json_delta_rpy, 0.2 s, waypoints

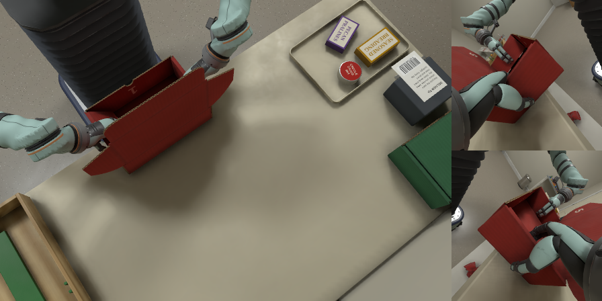R 468 -126 36, 14 5 -99, -2 100 5, 50, tips 13 9 105, 17 72 105, 3 70 105. L 469 107 19, 9 -8 -99, 0 100 -8, 4, tips 12 -38 103, 17 -54 104, 4 -55 105. Base. Camera 863 -96 966, -23 17 -96, 59 81 1

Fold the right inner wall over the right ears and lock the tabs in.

{"right": {"position": {"x": 0.4, "y": -1.2, "z": -1.9}, "rotation": {"roll": -0.4, "pitch": -0.1, "yaw": 0.1}, "grip": 0.61, "thumb": {"thumb_x": 0.0, "thumb_y": 0.5, "thumb_z": 0.0}, "index": {"index_x": -0.2, "index_y": -2.6, "index_z": 0.2}, "middle": {"middle_x": 0.5, "middle_y": 0.2, "middle_z": 0.1}}, "left": {"position": {"x": 0.1, "y": 0.7, "z": -4.6}, "rotation": {"roll": 0.3, "pitch": -0.2, "yaw": 0.0}, "grip": 0.01, "thumb": {"thumb_x": 2.4, "thumb_y": -23.0, "thumb_z": -12.2}, "index": {"index_x": -0.3, "index_y": 13.9, "index_z": -4.9}, "middle": {"middle_x": 0.2, "middle_y": 7.9, "middle_z": -3.0}}, "base": {"forward": 0.0, "left": -0.1, "turn_left": 0.0}}
